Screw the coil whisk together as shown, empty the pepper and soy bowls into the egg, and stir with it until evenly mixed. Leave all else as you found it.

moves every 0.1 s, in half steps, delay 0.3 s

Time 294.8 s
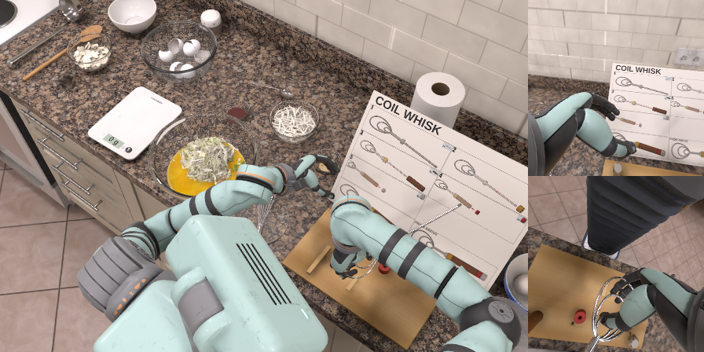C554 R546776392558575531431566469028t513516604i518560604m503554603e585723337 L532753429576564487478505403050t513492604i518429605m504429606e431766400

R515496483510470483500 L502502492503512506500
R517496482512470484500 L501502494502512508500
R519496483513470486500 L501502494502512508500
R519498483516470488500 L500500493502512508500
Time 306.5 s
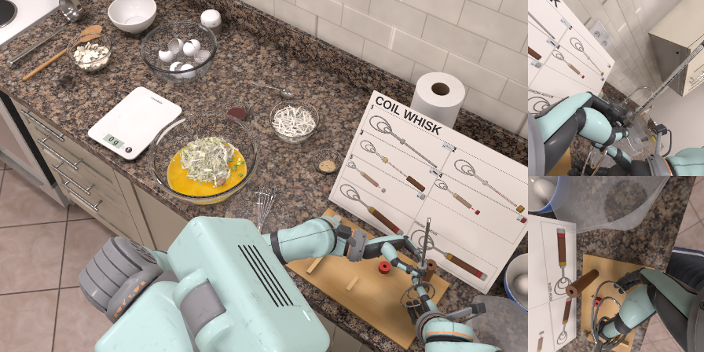C554 R572776375481523595512597479067t513499604i518579605m503579605e611709286 L570753377560495420420490441002t514470604i521456605m504454606e455773388

R497498494t499494499
R495498497497500501500
Rt499498500i500501500
Rt499499500
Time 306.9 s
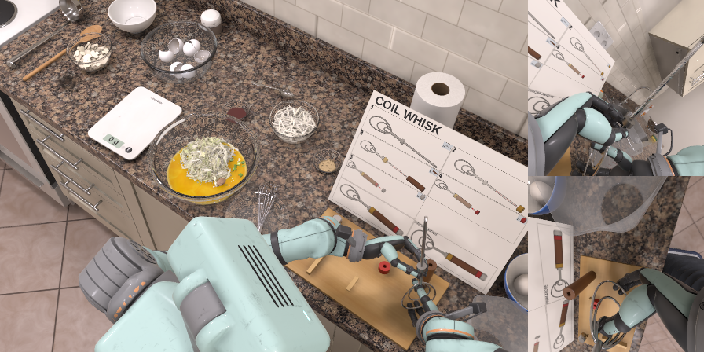C554 R572776374482527595512596475059t513503605i518575605m503576605e612708286 L570753377560495420420490441002t513470604i520456605m504454606e455773388

R498496499
Rt499500500
Rt501509500i500488500m500490500
Rt502521500i500489500m500491500
Rt502521500i500489500m500491500 Lt505478490i496514493
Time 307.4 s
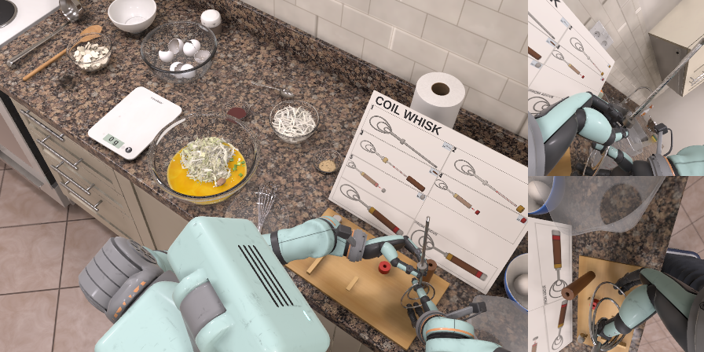C554 R572776374482528594511596474063t513500604i518576605m503576605e612707287 L570753377560495420420490441002t514470605i520456605m504454606e455773388

Rt502520499i500491500m500491500
Rt502520498m500492500
Rt501520498i500491500
Rm500496500
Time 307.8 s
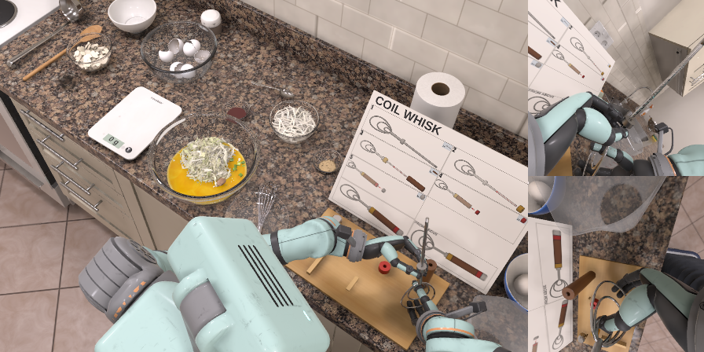C554 R572775374482528594511596474045t514510605i518569605m503567605e612707287 L570753377560495420420490441002t513470604i520456605m504454606e455773388

Rm501494499
Rm501492499
Rm501490498
hold
Rm500498499
Rm499498499
Rm499497498 Lt503489496i498507497m500504498
Rm499495498 Lt501500500i500501500m500501500
Rm500493498 Lt500501500i500499500m500499500
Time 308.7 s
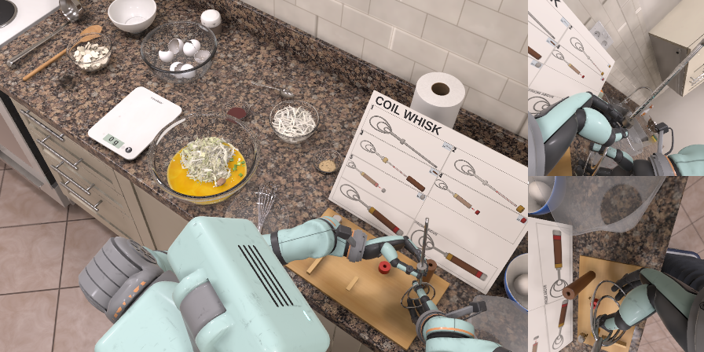C554 R572775374482528594512596474041t514511605i519569606m504561606e612707287 L570753377560495420420490441002t513470604i519456605m504454606e455773388

Rm501492498 Lt500501500i501498500m500498500
Lt501501500i501497500m500497500
Lt501502500i501497500m500497500
Lt501508500i501488500m500491500
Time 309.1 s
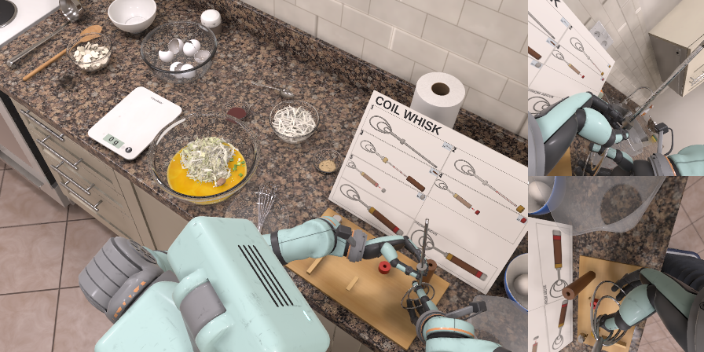C554 R572775374482528594512596474041t514511605i519570606m502561605e612707287 L570753377560495420420490441006t512473605i519455605m504453606e455773388

Lt500512500i499480500m500486500
Rm500499501 Lt500514500i499475498m499484500
Rm500498501 Lt499509500i498487500
Rm501497501 Li498496500
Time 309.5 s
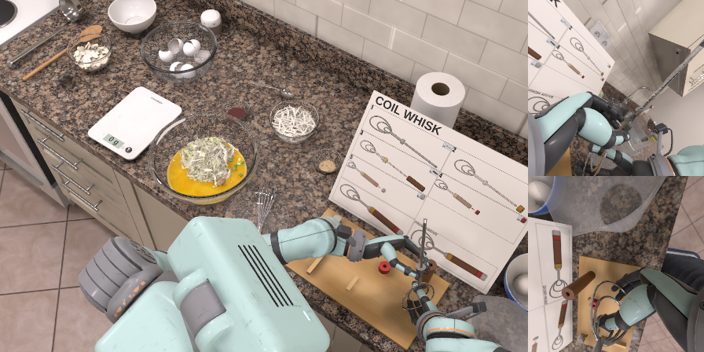C554 R572776374482528594512596474041t514512605i519570606m503561605e612707287 L570753377560495420420490441016t513477605i520448605m504447606e455773388

Rt501517498i499490500m501493500
Rm501491499 Lt500501500
hold
L491498508
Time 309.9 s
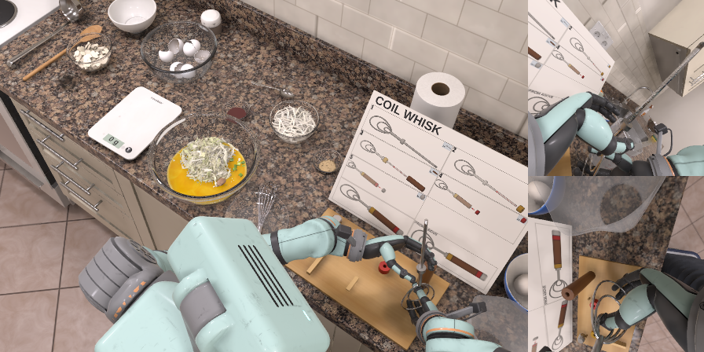C554 R572776374482528594511596474042t514513605i519571606m503564607e612707287 L570753377560495420420490441042t513487605i518432605m503434606e455773388

L478496526i500501500
L466496538503500502500
L463500543507498504500
L461504542514498508500
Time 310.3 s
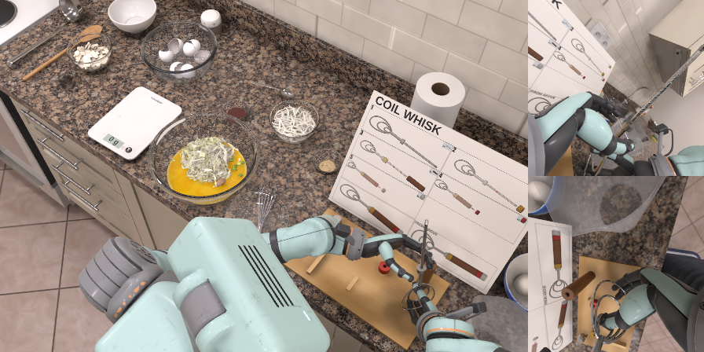C554 R572776374482528594511596474042t514513605i519572606m504564607e612707287 L569753379560495420420490441043t513488605i518433605m503433606e454773388

L460506544523500516500
R497500498502498501500 L459510546531500523500
R493502496505496503500 L458512548536500526500
R492504493509494505500 L458514545539500528500
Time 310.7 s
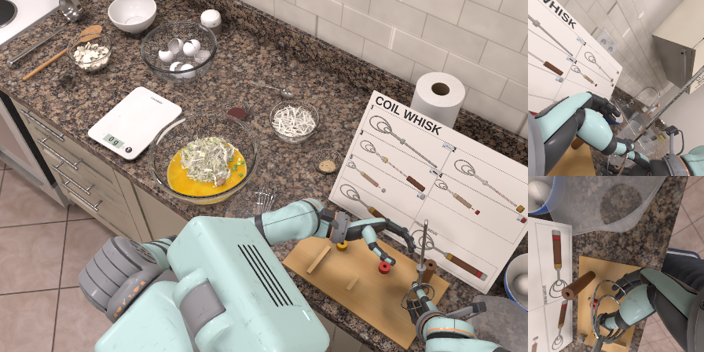C554 R572776374482528594511596474042t514513605i519572606m504564607e612707287 L561754388560505421421490439042t513488605i517433605m503433606e447770394

R492504493509494505500 L459514543540498526500
R494506494509494505500 L460514544540498526500
R494506494510494506500 L460514544539500528500
R494504494510494506500 L459514543539500528500
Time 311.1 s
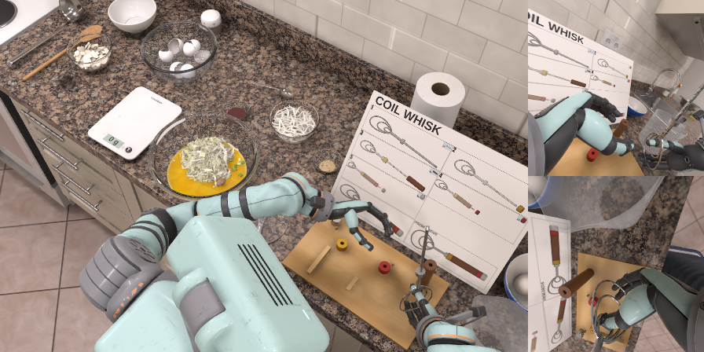C554 R571777373478523595510597479042t514513605i519572606m504564607e612709285 L552759399557538427423492436042t513488605i518433605m503433606e439761406

R494506494509494505500 L459516543539498528500
R491506495509494505500 L463520539536498526500e490474517
R491504495509494505500 L468530535533500524500e493486508
R494504494507496504500 L476542525525500517500
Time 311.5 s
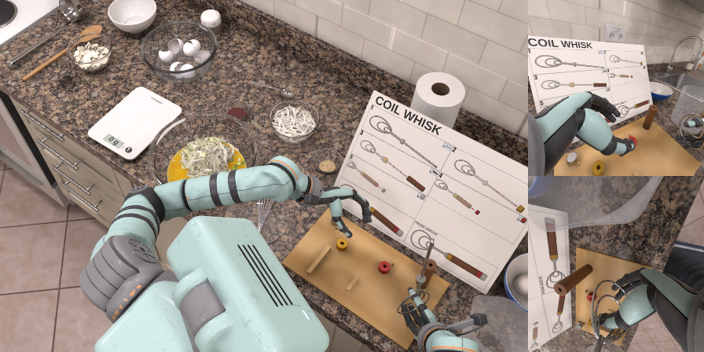C554 R569778372473515595506599486042t514513605i519572606m504564607e611712281 L543764410547569444425497434042t513488605i518433605m503433606e434752414

L485556517515500511500
L492568509508500507500
L496576507
R498496499 L498560503
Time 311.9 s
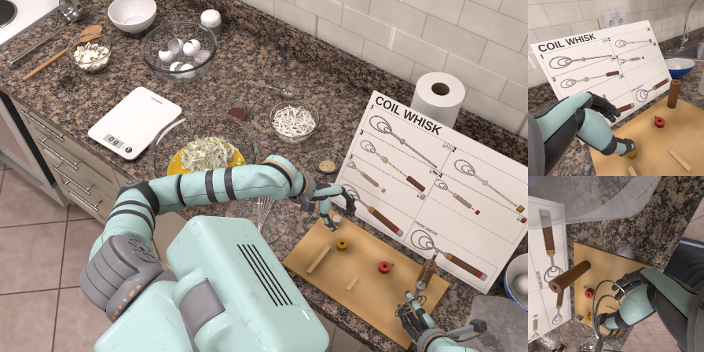C554 R568780372469509595503600491042t514513605i519572606m504564607e611716278 L537771417536584460426500433042t513488605i518433605m503433606e431749415

L498526499
hold
hold
hold
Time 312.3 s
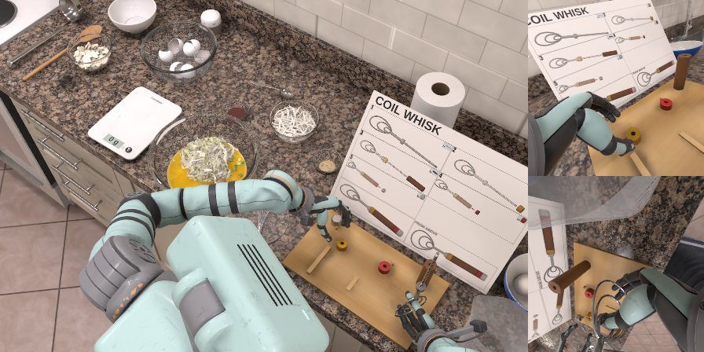C554 R568780372469509595503600491042t514513605i519572606m504564607e611716278 L537787419533587463426500433042t513488605i518434605m503433606e431754411

hold
L498498499
hold
L499498497
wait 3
L508508491
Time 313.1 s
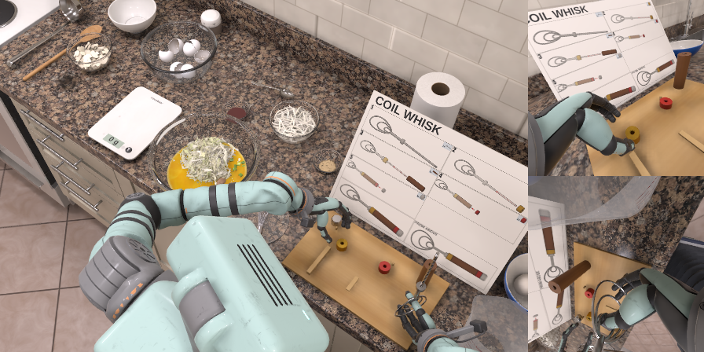C554 R568780372469509595503600491042t514513605i519572606m504564607e611716278 L537788419534587463426500433042t513488605i518434605m503433606e431755411

L515520483
L512524484
L507522488
L501520494
L499518497
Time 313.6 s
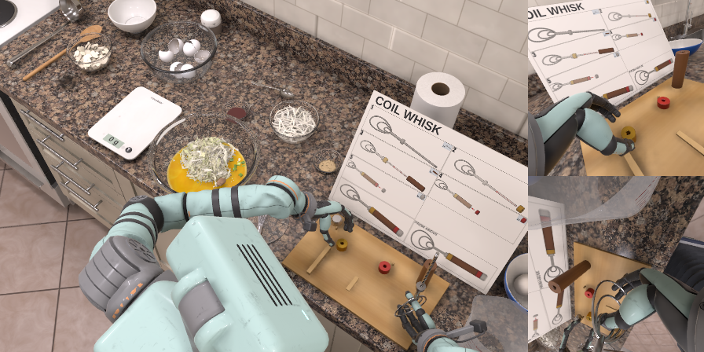C554 R568780372469509595503600491042t514513605i519572606m504564607e611716278 L538789418534586463426500433042t513488605i518434605m503433606e433757410

hold
hold
L498498499
hold
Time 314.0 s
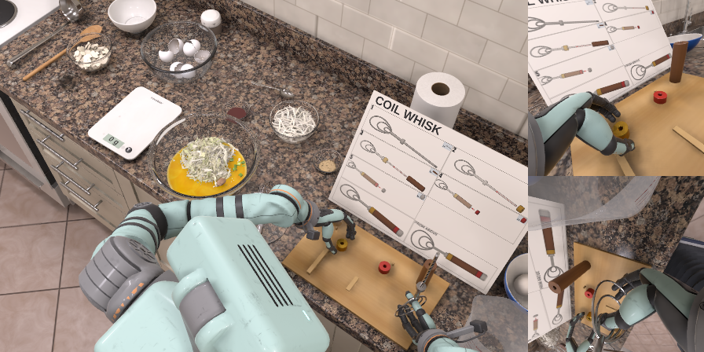C554 R568780371469509595503600491042t514513605i519572606m504564607e611716278 L540795416534586463426500433042t513488605i518434605m503433606e434759407

Lt500497500i500502500m500504499
Lt500491500i500508501m500509500
Lt500488500i500512501m500513500
Lt500488500i500512500m500511500
Lt500496499i500503499m500502499
Lt501492498i500504498m500503498
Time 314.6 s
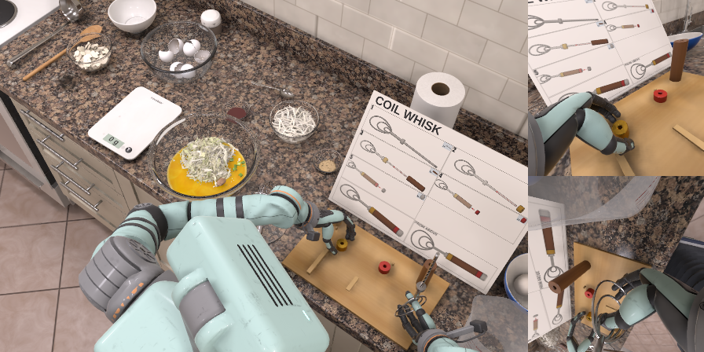C554 R568780371469509595503600491042t514513605i519572606m504564607e611716278 L540796416534587463426500433037t513486605i517436605m503437605e434759407

Lt501486495i500507497m500505497
Lt501484495i500509497m500506498
L497494498m501507498
L496478500i499509498
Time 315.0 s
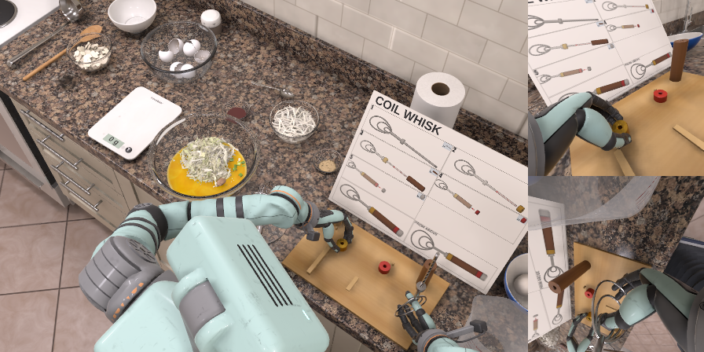C554 R568780371469509595503600491042t514513605i519572606m504564607e611716278 L540796416534587463426500433022t513478605i518444605m503443605e434759407

L496458500t500487496
L498432499
L500412496
L504404486
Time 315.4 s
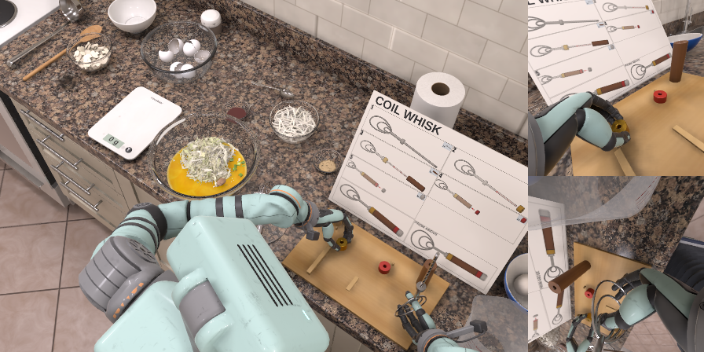C554 R568780371469509595503600491042t514513605i519572606m504564607e611716278 L540795416534587463426500433019t513476604i518445605m503444605e433759408

L511404474500502500500
L517410459
L522414446500504500500
L525416441
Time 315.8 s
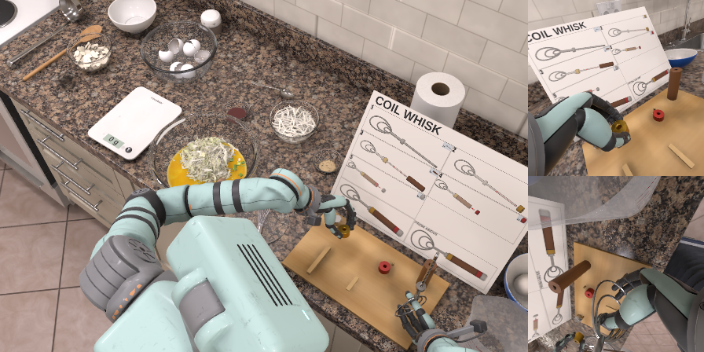C554 R568780372469509595503600491042t514513605i519572606m504564607e611716278 L540777415534587463426500433019t513476604i517446605m504444605e434752413

L527416442502504501500
L528418440
L526418439501504498500
L526418439501506498500
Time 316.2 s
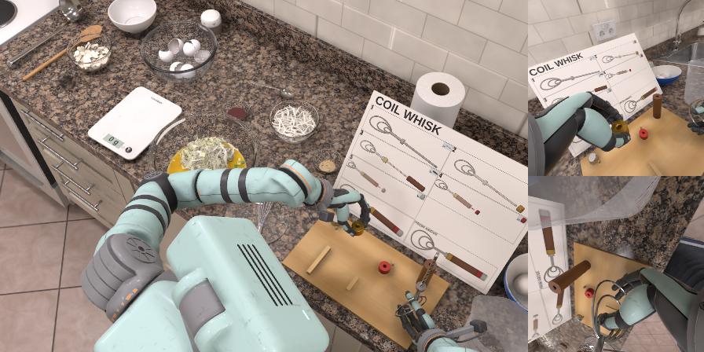C554 R568780372469509595503600491042t514513605i519572606m504564607e611716278 L544760406533587463425500434019t513476604i517446605m504444605e443745419

L526416439500506500500
L525416441
L525418441500504500500e569436496
L524420442e566438490
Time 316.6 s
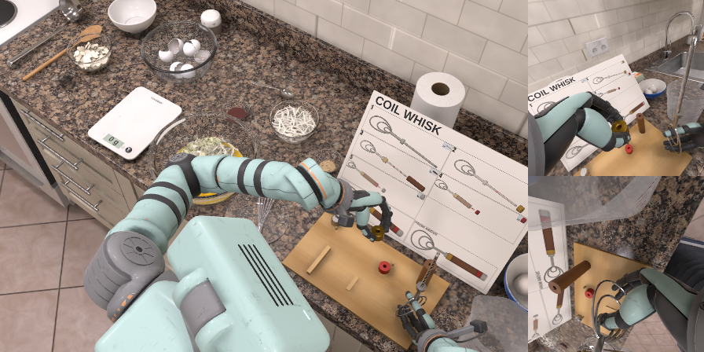C554 R568780371469509595503600491042t514513605i519572606m504564607e611716278 L551740391532587463423501437019t513476604i517446605m504444605e458734422

L526424448500504500500
L528434456
L526446467
L513468482499500497500
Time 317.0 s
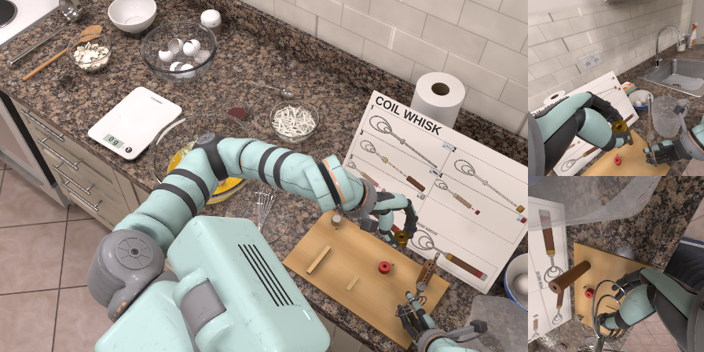C554 R568780371469509595503600492042t514513605i519572606m504564607e611716278 L557725379531587462421501438019t513476604i517446605m504444605e474719422

L500488496
Lt500488497i500506498m500506498
Lt500491498i500504499m500505498
hold
